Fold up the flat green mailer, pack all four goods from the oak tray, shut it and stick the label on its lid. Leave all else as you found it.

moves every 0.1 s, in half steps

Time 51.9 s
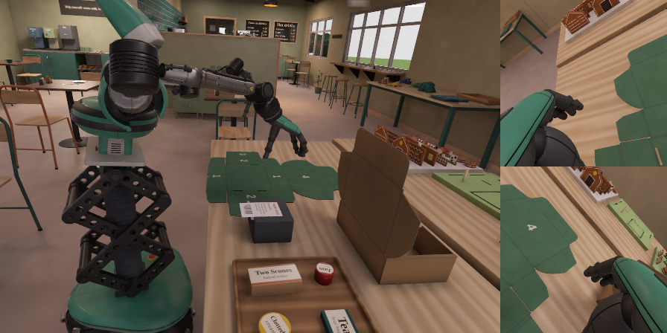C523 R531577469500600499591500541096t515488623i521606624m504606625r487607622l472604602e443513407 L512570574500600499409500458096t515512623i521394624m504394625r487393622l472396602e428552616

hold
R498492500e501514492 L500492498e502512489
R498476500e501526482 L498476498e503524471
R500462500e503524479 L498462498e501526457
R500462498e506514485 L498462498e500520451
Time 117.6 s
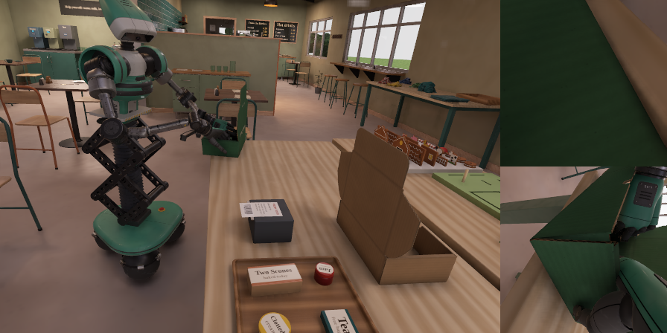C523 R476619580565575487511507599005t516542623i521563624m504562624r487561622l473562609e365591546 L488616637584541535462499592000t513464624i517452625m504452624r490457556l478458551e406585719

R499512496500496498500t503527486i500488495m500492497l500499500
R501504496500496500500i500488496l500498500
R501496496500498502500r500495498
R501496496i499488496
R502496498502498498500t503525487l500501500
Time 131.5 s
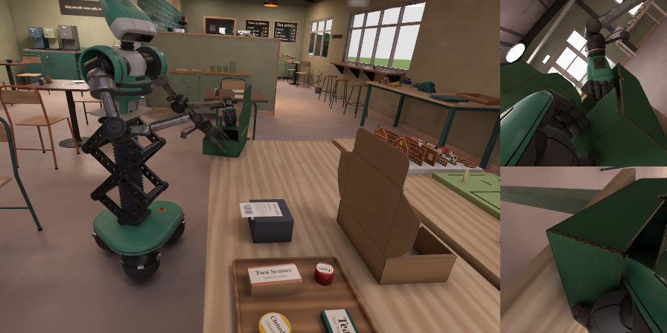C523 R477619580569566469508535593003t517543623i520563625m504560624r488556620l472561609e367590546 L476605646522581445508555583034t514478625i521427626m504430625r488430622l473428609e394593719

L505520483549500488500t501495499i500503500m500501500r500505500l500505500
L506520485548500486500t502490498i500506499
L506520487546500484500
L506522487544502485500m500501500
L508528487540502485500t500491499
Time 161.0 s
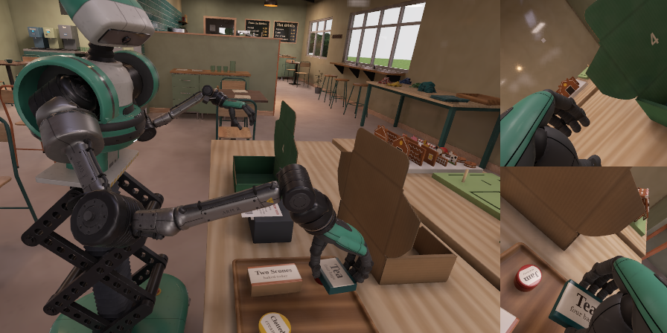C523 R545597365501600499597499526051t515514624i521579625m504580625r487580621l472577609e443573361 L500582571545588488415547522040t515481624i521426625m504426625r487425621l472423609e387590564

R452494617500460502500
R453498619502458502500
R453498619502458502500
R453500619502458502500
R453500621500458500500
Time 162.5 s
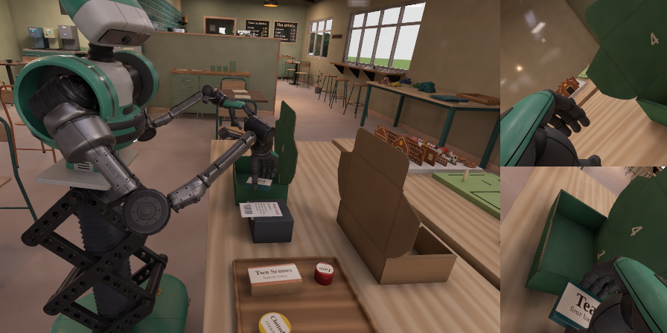C523 R511597459500600499519501598051t515514624i521579625m504580625r487580621l472577609e451584385 L500582571545588488415547522040t515481624i521426625m504426625r487425621l472423609e387590564

R461504620502458500500
R462506616502460500500
R470524598502468500500
R479544572500476500500e512494537
R492564538500486500500e502500512
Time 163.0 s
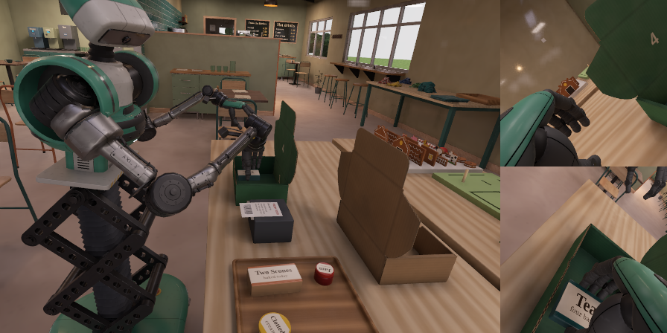C523 R503604484500600499489501599051t515514624i521579625m504580625r487580621l472577609e457582401 L500582571545588488415547522040t515481624i521426625m504426625r487425621l472423609e387590564

R502572512502496500500
R504574499
R506566497
R504552497
R502536500
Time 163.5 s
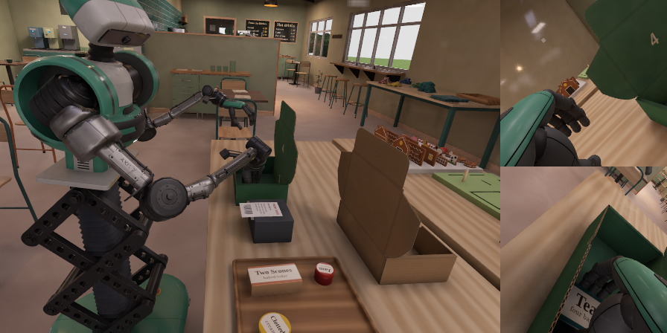C523 R504621485500600500489500599051t515514624i521579625m504580625r487580621l472577609e454585402 L500582571545588488415547522040t515481624i521426625m504426625r487425621l472423609e387590564

R500518500
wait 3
Rt500506500i500497500m500499500r500499500
Rt500501500i500500501m500499500r500500501
Rt500499500i500501500m500501500r500501500l500501500
Rt500499500i500502500m500502500r500502500l500502500
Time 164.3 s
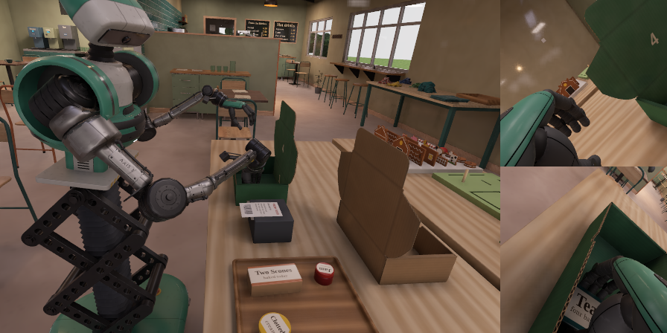C523 R504622485500600500489500599053t515512624i521580626m504580625r487581622l472577609e454586402 L500582571545588488415547522040t515481624i521426625m504426625r487425621l472423609e387590564

Rt500498500i500502499m500503500r500503499l500503500
Rt500497500i500503500m500503500r500503500l500504500
Rt500492500i500508500m500508500r500508500l500512500
Rl500511499
hold
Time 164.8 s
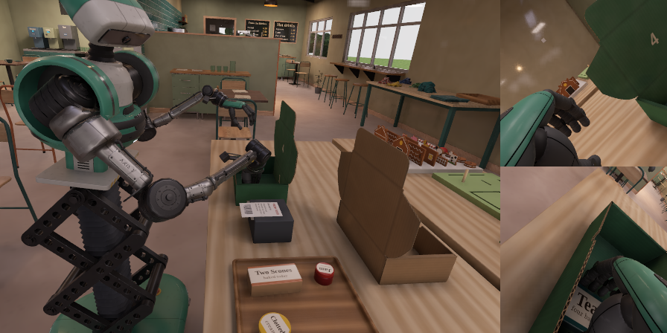C523 R504622485500600500489500599068t515505625i521588625m504588625r487588622l472590609e454586402 L500582571545588488415547522040t515481624i521426625m504426625r487425621l472423609e387590564

Rl500502499
R500498500
R500496500
R498472500
R496432499
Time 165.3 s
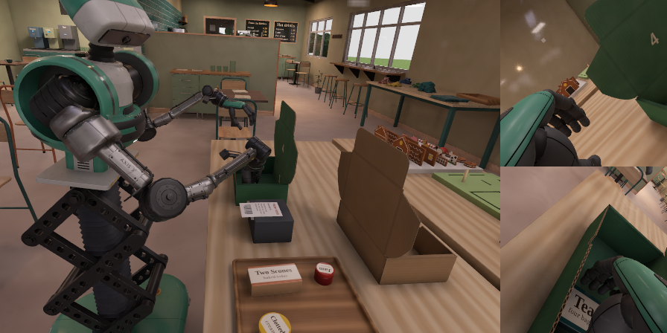C523 R504618485500600500489500599071t515503625i521589625m504590625r487590621l473589609e454585402 L500582571545588488415547522040t515481624i521426625m504426625r487425621l472423609e387590564

R495404497
R497396496
R506410473500504500500
R518436434500510498500
R528462402500514498500
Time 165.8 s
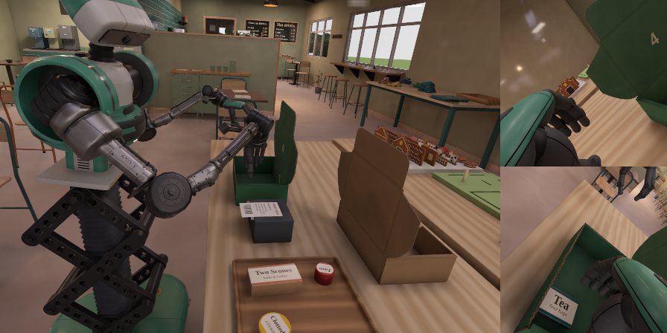C523 R506597476502600500494500600071t515503625i521590625m504590625r487590621l473589609e458580397 L500582571545588488415547522040t515481624i521426625m504426625r487425621l472423609e387590564

R532476389499516496500
R534482385497516496500
R536484385497516496500
R538486386499516496500
R540492386499516496500
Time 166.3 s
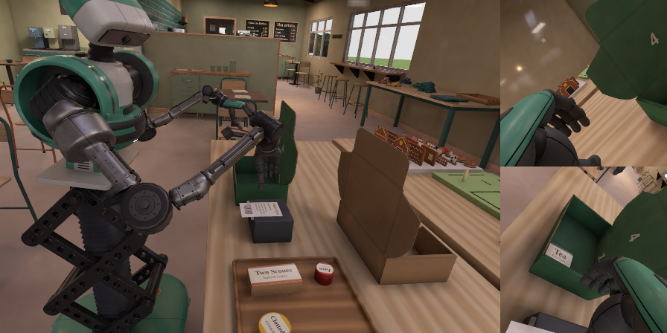C523 R515592446505600499508500600071t515503625i521590625m504590625r487590621l473589609e453578379 L500582571545588488415547522040t515481624i521426625m504426625r487425621l472423609e387590564

R547500389497516496500
R555510394497516496500
R558520397499516496500
R560524399499516496500
R562524399497516496500
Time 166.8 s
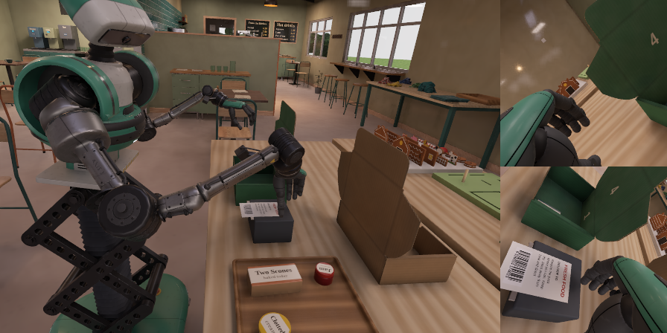C523 R529596418508600498523500597071t515503625i521590625m504590625r487590621l473589609e449575369 L500582571545588488415547522040t515481624i521426625m504426625r487425621l472423609e387590564

R562524399497516494500
R562524399499516494500
R562524399499516494500
R562524399499516494500
R562524399497514494500
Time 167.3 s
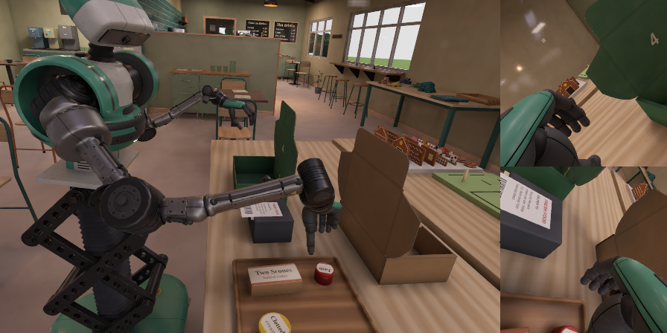C523 R545602391512599496537500593071t515503625i521590625m504590625r487590621l473589609e452570368 L500582571545588488415547522040t515481624i521426625m504426625r487425621l472423609e387590564

R548518423497512496500
R524508464
hold
hold
hold
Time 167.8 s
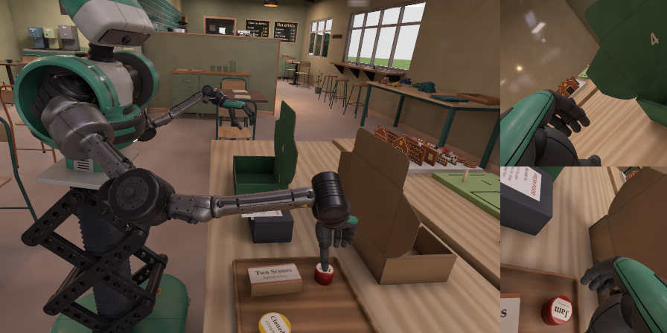C523 R550604383513599494540500592071t515503625i521590625m504590625r487590621l473589609e456566369 L500582571545588488415547522040t515481624i521426625m504426625r487425621l472423609e387590564

R500520502t500501500r500497500l499500500
R501542504t500505500i500497500m500499500
R501550506t500502500m500498500
R501542504t500502500i500499500m500499500
R501536504t500506500i500496500m500497500
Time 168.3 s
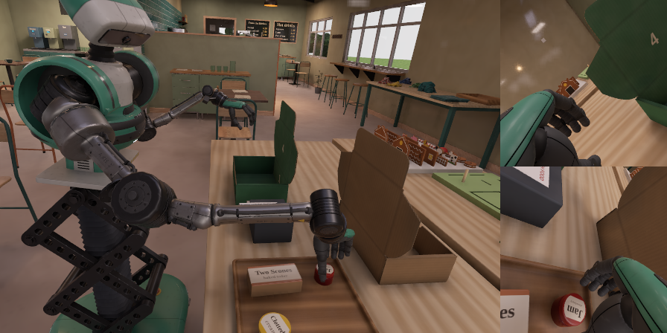C523 R550614384513599494540500592066t515506625i521587625m504589625r487587621l473586610e456568371 L500582571545588488415547522040t515481624i521426625m504426625r487425621l472423609e387590564

R500530500t500501500i500499500m500499500
R500518500t500505500i500496500m500498500
Rt500498500i500501500l499504499
hold
hold
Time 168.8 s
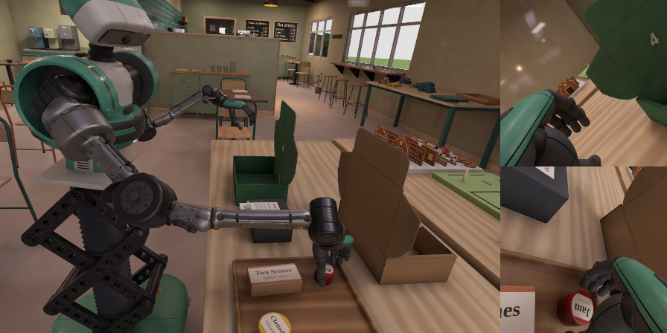C523 R550617384513599494540500592063t515508625i521586625m504587625r487587621l472590609e456569372 L500582571545588488415547522040t515481624i521426625m504426625r487425621l472423609e387590564

Rt500504500i500495500m500495500r500495500l500497500
Rt500504500
Rt500504500i500495500m500495500r500495500l500496500
Rt500504500i500495500m500495500r500495500l500496500
Rt500504500i500495500m500495500r500495500l500496500
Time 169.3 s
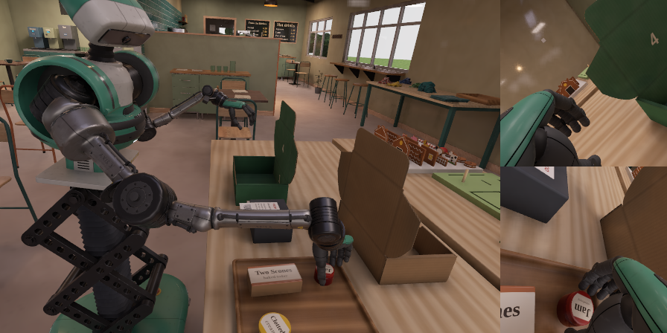C523 R550617384513599494540500592051t515513625i521579625m504580625r487580621l472584609e456569372 L500582571545588488415547522040t515481624i521426625m504426625r487425621l472423609e387590564

Ri500495500m500495500r500495500l500496500
Rt500504500i500495500m500495500r500495500l500496500
Rt500504500i500495500m500495500r500495500l500496500
Rt500504500i500495500m500495500r500495500l500496500
Rt500504500i500495500m500495500r500495500l500496500
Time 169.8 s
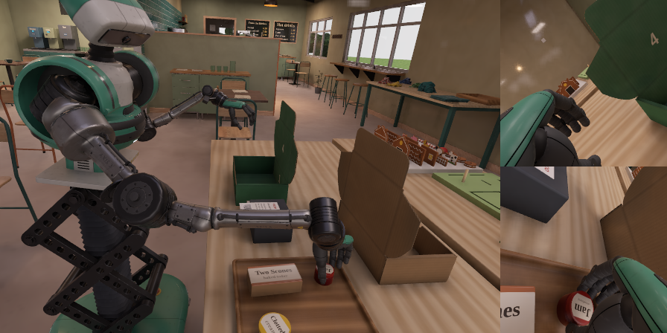C523 R550617384513599494540500592039t515518625i521572626m504572625r487572621l472577609e456569372 L500582571545588488415547522040t515481624i521426625m504426625r487425621l472423609e387590564

Rt500500499i500499500m500495500r500495500l500496500
Rm500495500r500495500l500496500
Rt500503500i500498500m500499500r500494500l500494500
Rt500509499i500496499m500500499l500492500
Rt501513499i500494499m500499499
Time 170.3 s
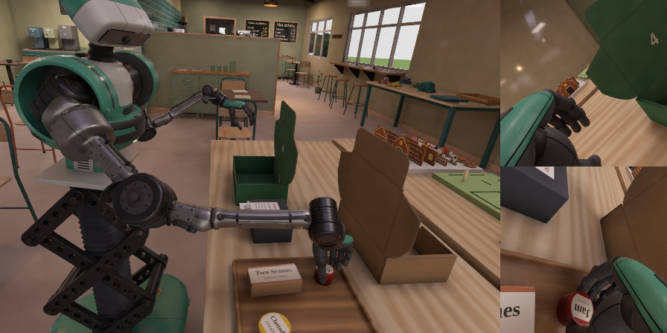C523 R550617384513599494540500592037t515518624i521571626m504570625r487564622l472568609e456569372 L500582571545588488415547522040t515481624i521426625m504426625r487425621l472423609e387590564

Rt501514498i499493499m500497499
Rt501512498
Rt501512498i499491498m500495499r500499500l500499500
hold
hold
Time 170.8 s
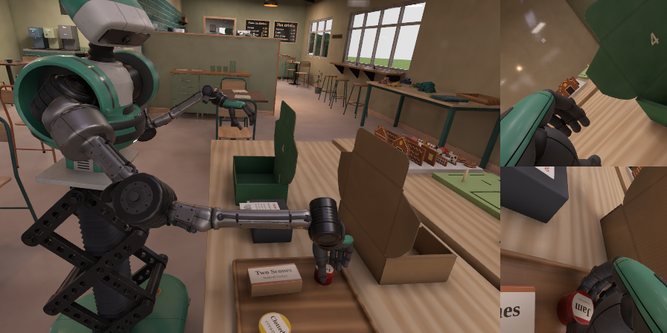C523 R550617384513599494540500592035t515520624i521571626m504569626r487563621l473566609e456569372 L500582571545588488415547522040t515481624i521426625m504426625r487425621l472423609e387590564

hold
hold
R500458500
R498418502
R495398507500498500500
R485406519500496500500
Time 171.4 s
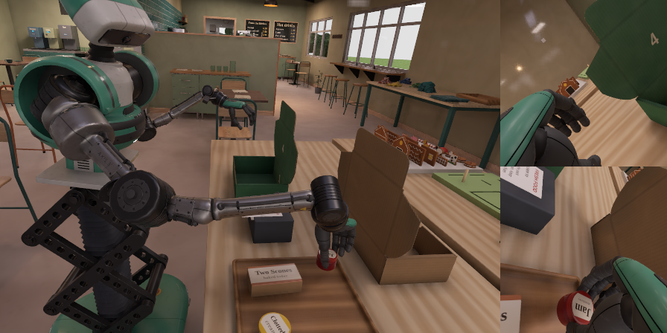C523 R550604385513599494540500592035t515520624i521570626m504569626r487563621l473566609e456566370 L500582571545588488415547522040t515481624i521426625m504426625r487425621l472423609e387590564

R466428550500490500500
R448458579500484500500
R437482600500480502500e476526492
R434492604502478502500e477526496
R432498604502478502500
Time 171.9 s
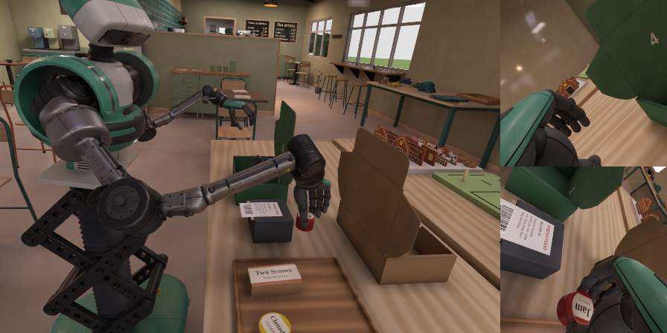C523 R538593405514599496527500596035t515520624i521570626m504569626r487563621l473566609e451570367 L500582571545588488415547522040t515481624i521426625m504426625r487425621l472423609e387590564

R430500607500478502500t500512498
R430500607500478502500
R434498606502478500500
R443498609502478500500
R454498613500478502500
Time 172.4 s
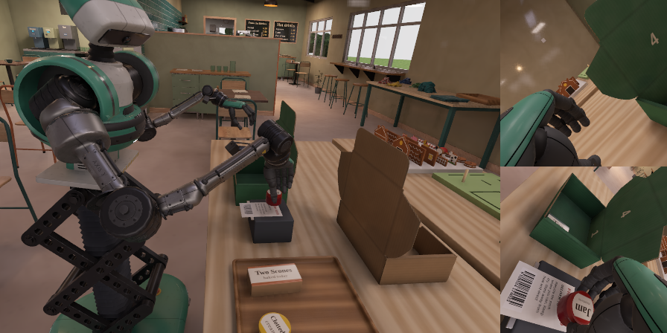C523 R521593433514599499507500600035t515520624i521570626m504569626r487563621l473566609e449577372 L500582571545588488415547522040t515481624i521426625m504426625r487425621l472423609e387590564

R475500620500476502500
R494504623502476500500
R504506623502476500500
R508504622500476500500
R510504624500478500500
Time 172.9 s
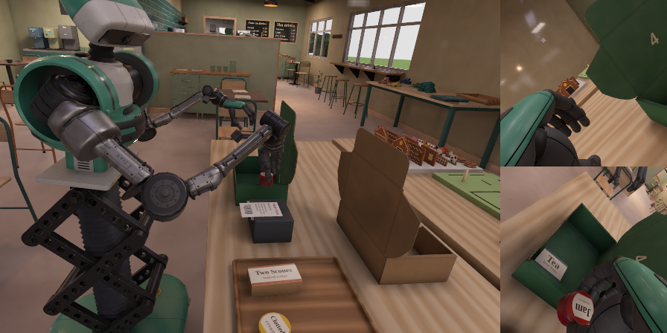C523 R519594465513599502485500599035t515520624i521570626m504569626r487563621l473566609e460576391 L500582571545588488415547522040t515481624i521426625m504426625r487425621l472423609e387590564

R510508620502478498500
R508526598502482498500
R509546567502488500500
R509564533502494500500
R508574509
